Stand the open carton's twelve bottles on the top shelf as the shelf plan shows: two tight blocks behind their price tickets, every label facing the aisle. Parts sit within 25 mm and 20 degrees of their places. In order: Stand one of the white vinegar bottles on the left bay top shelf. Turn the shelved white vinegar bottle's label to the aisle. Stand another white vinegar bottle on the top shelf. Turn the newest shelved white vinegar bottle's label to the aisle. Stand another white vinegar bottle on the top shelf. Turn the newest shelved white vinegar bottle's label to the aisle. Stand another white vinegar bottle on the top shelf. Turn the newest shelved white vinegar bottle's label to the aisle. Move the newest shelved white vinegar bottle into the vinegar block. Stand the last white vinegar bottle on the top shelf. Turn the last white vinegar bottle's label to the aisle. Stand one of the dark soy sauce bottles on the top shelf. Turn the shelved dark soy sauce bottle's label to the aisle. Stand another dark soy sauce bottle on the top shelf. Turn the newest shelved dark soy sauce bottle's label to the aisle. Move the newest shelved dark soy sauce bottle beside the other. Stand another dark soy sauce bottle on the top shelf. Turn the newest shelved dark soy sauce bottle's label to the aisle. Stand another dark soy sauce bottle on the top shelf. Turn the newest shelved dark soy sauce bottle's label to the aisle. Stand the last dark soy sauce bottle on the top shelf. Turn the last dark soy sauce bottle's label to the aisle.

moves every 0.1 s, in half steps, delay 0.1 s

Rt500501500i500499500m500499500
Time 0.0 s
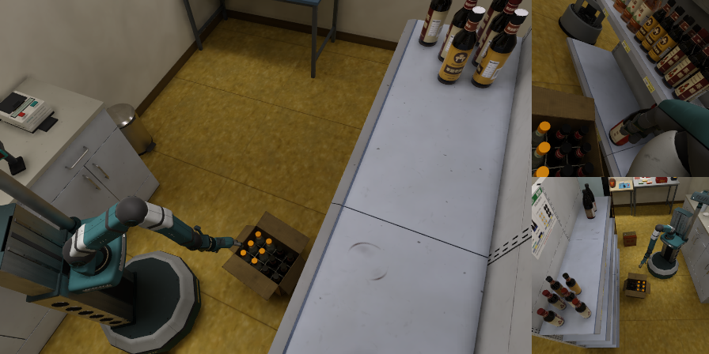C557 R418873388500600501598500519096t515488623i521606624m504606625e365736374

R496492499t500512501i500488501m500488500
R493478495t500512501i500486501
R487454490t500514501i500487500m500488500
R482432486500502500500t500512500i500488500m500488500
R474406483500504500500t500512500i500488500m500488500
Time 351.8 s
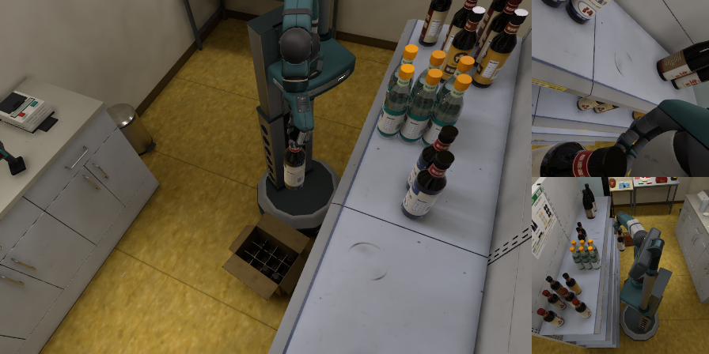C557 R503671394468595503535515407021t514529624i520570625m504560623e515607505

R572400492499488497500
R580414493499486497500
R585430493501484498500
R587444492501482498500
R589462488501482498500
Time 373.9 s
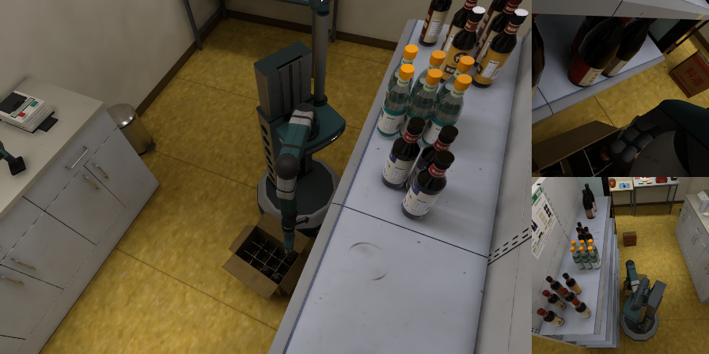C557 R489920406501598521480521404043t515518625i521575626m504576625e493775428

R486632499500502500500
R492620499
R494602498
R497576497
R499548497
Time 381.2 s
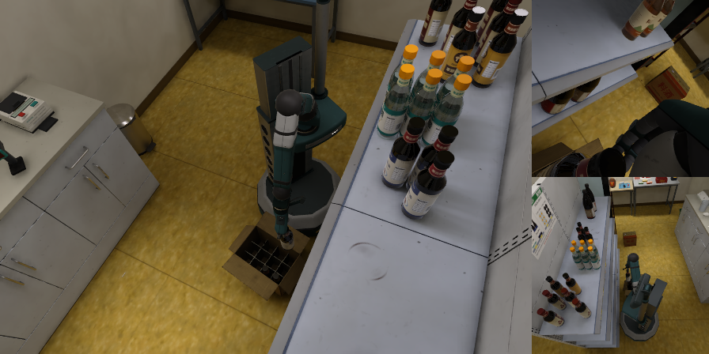C557 R485842398501598521479521404022t515527624i520568626m504561624e499707456

R502448501e502452505
R503452499t502527491i500473490m500493497e501454503
R500452500e501456503
R500452500e501456503
R500450500e501454503
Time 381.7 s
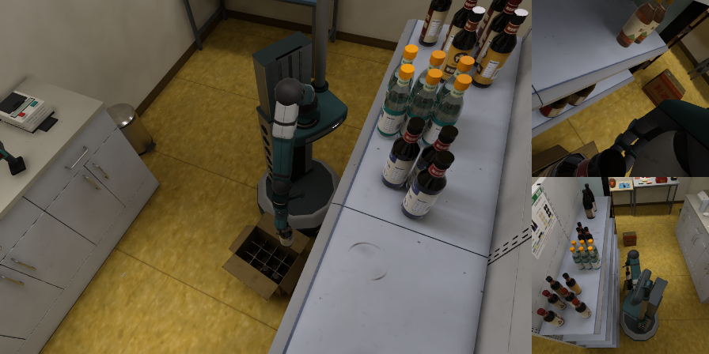C557 R485830398501598521479521405022t513526624i522567626m504560624e500695456

R500450500e501454503
R500454500e501456503
R500456500t506527491i498475491e501458503
R502456501e501458503
R502454501e501456503
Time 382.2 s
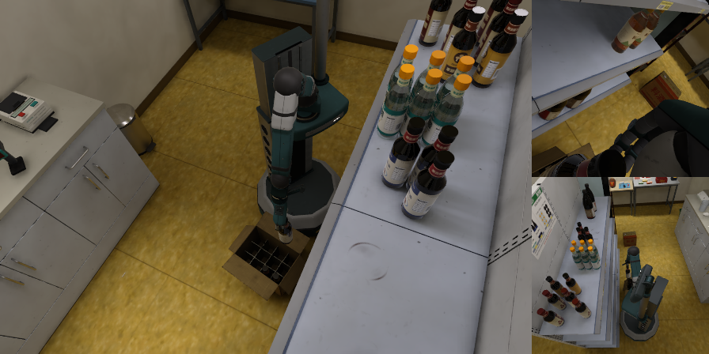C557 R485819398501598521479521405022t513526624i521567626m504560624e500685456

R500450500e500454504
R500450500e500454504
R500452500t505526491m501495498e501456503
R500454500e501456503
R500454500e501456503
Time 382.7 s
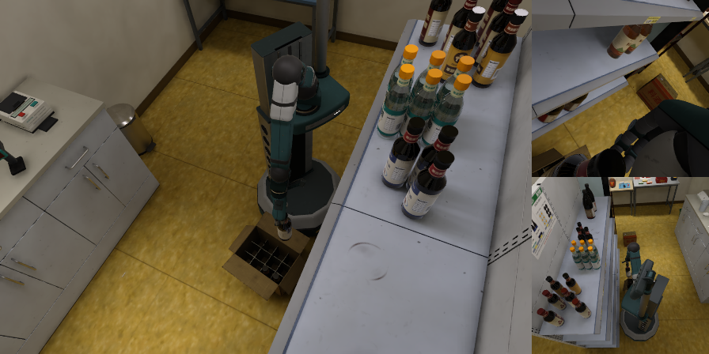C557 R485808398501598521479521405022t514526624i521567627m504560624e500673456

R500454500e501456503
R500454500e501456503
R500454500e501456503
R502454501e501456503
R502450501e502454505
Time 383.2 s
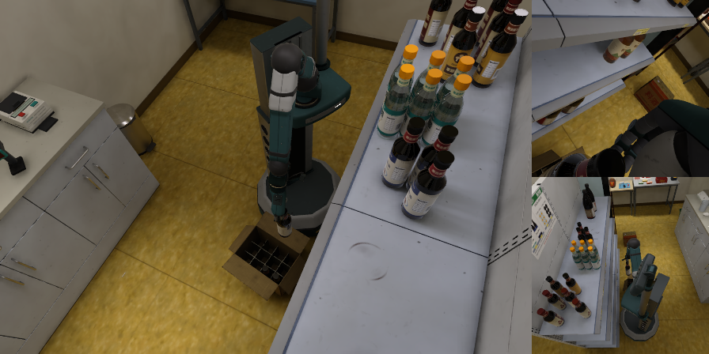C557 R485797398501598521479521405022t515526624i521567627m504560624e499663456

R500452500e501456503
R500454500e499456502
R500454500e501456503
R500454500e501456503
R502452501e501456503
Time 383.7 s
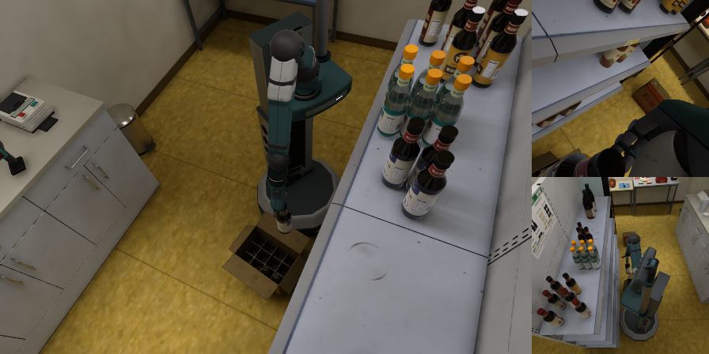C557 R485786398501598521479521405022t515526624i521567627m504560624e499652456

R502452501e501454503
R500452500e501454503
R500450500e501454503
R500450500e501454503
R502448501e502452505
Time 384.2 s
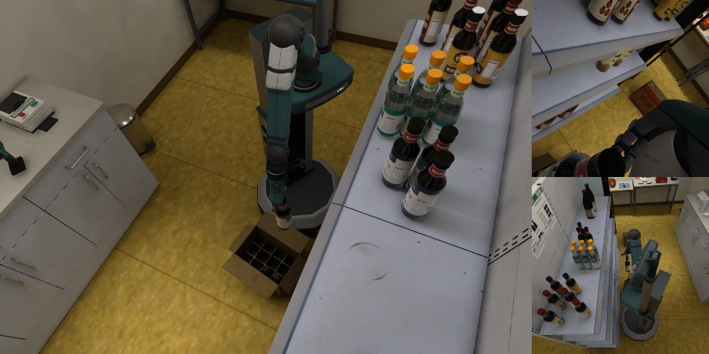C557 R485775398501598521479521405022t515526624i521567627m504560624e500640456

R500452500e501454503
R500452500e501454503
R500452500e501454503
R502452501e501454503
R502456501e500456500
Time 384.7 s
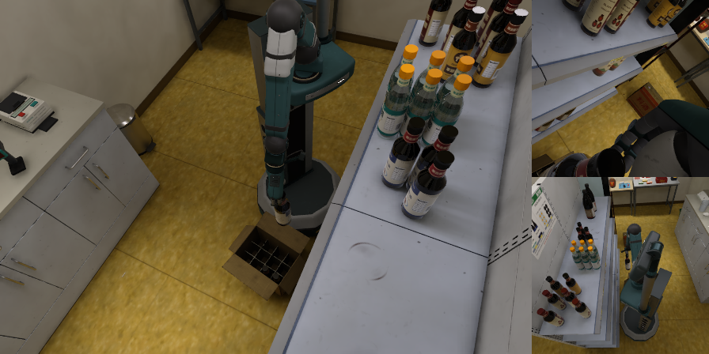C557 R485764398501598521479521405022t515526624i521567627m504560624e499629456

R500464500e500462496
R500470500e499470497
R500476500t504525492i499475491e500478500
R502482501e500488500
hold
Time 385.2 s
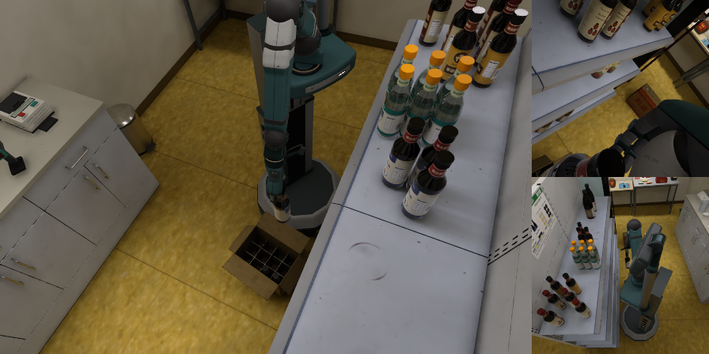C557 R485758398501598521479521405022t515526624i522567627m504560624e499623455

hold
hold
hold
R500484500t505525492i497476491m500496498e502488505
R500468500e502472505
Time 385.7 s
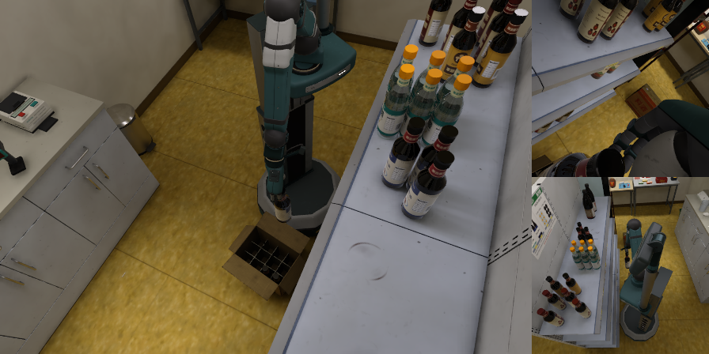C557 R486758398501598521479521405022t515526624i523567627m505560624e499622455

R500454500e500458504
R499454502i499475491e501456503
R502462501e501464503
R502478501t502526491i498475490e503484499
hold
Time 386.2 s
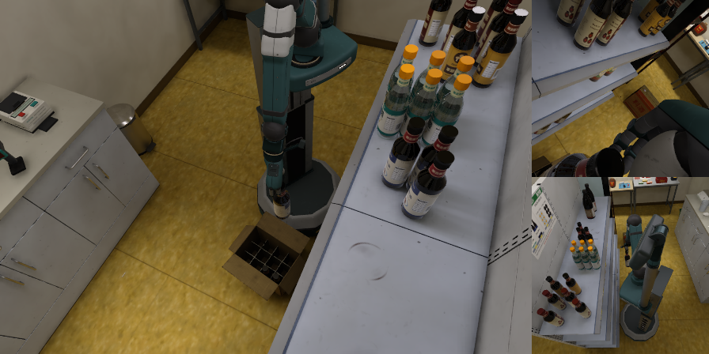C557 R485749398501598521479521405022t516526624i522567627m504559623e499613455

hold
Rt503527491i500474490
Rt502528490
Ri500473489
hold
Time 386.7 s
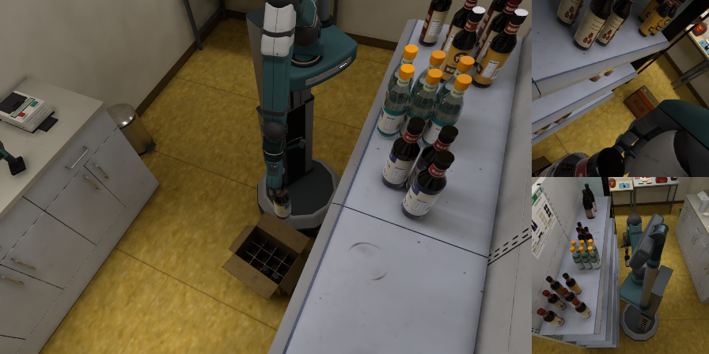C557 R485749398501598521479521405022t516526624i520567626m504559623e499613455

R502488501
R503480499
R508466497500498500500t501529489i502473489
R510450496
R514434493500496500500
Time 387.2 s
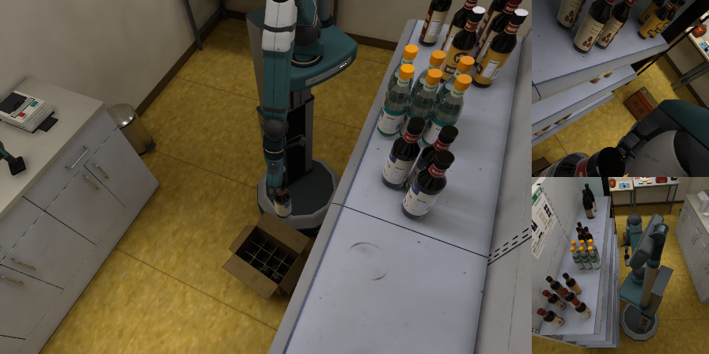C557 R486743397501598521480521404021t517527624i517567626m504558623e501610459

R517418490t500529489i503472489m501496498
R520402487498496499500
R523386485498494499500t499529490
R527372485498494499500t501526491i499474490m500497498
R530362484498494499500
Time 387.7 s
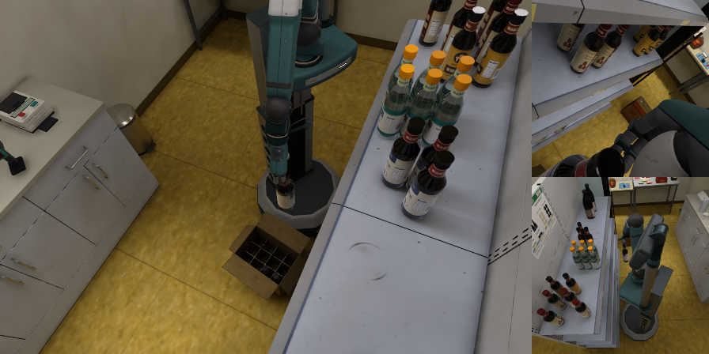C557 R491718394499598519484519403021t512527624i522567626m505560623e507600475

R533358483498494499500
R533356483500494500500t505527490i499473489m500495498
R533354483500492500500
R533356483498492499500t506528490
R535360484498494499500
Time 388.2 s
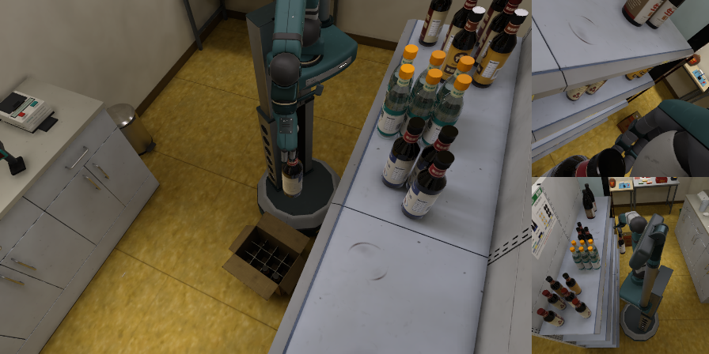C557 R499682389498599517491517402021t513527624i521567626m504559623e512594491

R537368482498494499500
R540378481498492499500
R545394479500490500500
R549412479501490498500
R553428476501490498500
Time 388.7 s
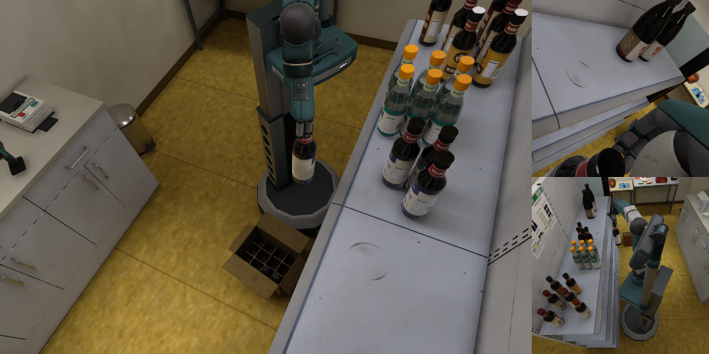C557 R508655385497599516497516401021t514527624i521567626m504559623e514593494

R558444474498488499500
R562462473498486499500
R567478473500486500500t505527491
R569490472501486498500
R572496471501486498500
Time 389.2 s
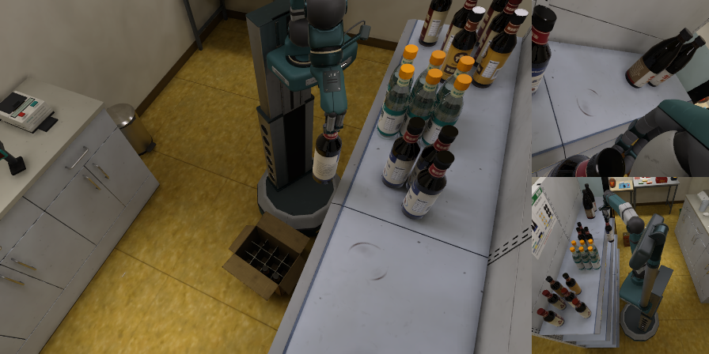C557 R525645377495599515510516402021t514527624i521567626m504559623e516595486

R572498471500486500500
R572496471498486499500
R574496471498488499500
R571496472499488497500
R569498474500488500500
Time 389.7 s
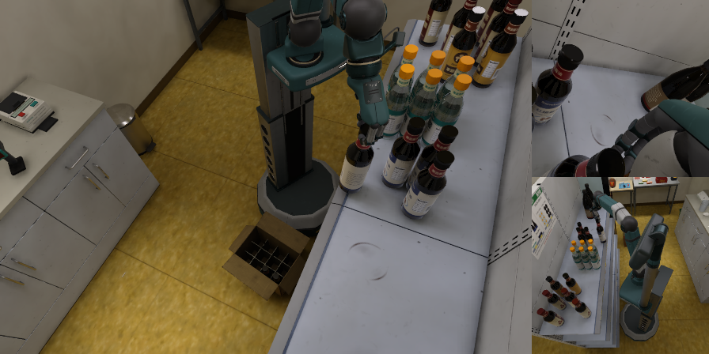C557 R543646368494599514522515404021t514526624i521567626m504559623e521599475

R563498476500490500500t505527491m500497499
R556496479500492500500
R546496486500492500500
R537494489498494499500
R529494492498496499500
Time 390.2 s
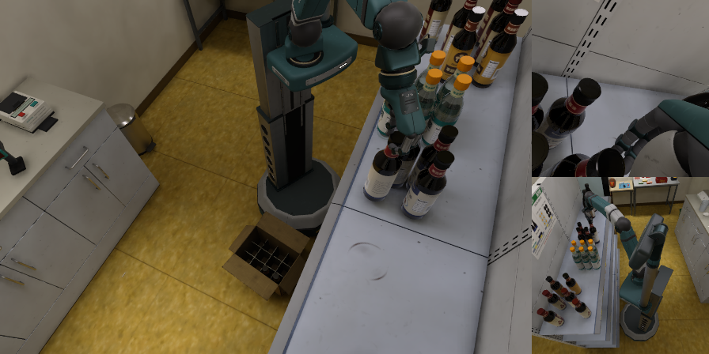C557 R556647363492599514529516406021t514526624i521567626m504559623e526603468

R519494495
R512494496500498500500
hold
hold
hold
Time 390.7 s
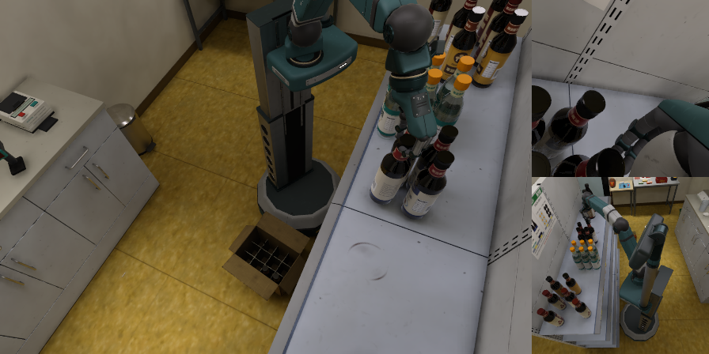C557 R559647361492599514531515406021t514526624i521567626m504559623e527605465

hold
hold
R500494504
R500492504
hold
hold
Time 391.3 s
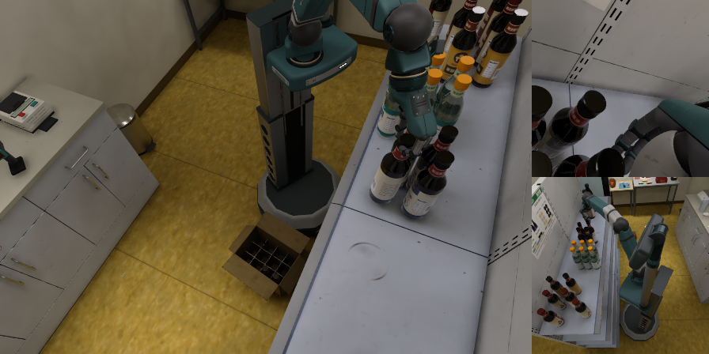C557 R559647362493599513531515406021t514526624i521567626m504559623e527605465

hold
hold
R501496503
R502496501501502498500
R505498498499504497500
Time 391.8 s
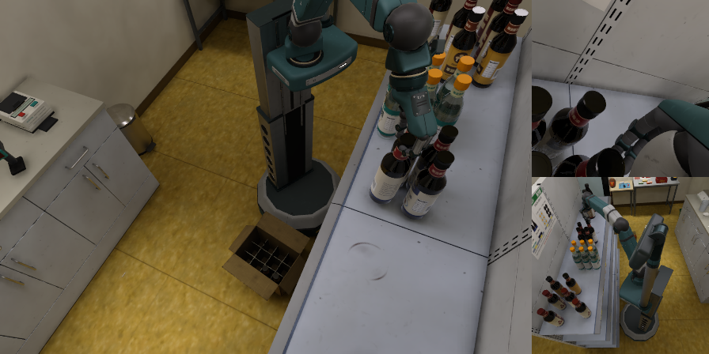C557 R560647362493599514531515406021t514526624i521567626m504559623e528605465

R509500495
R510500496497504497500
R511502494497504497500
R508502497499504497500
R505504498499502497500
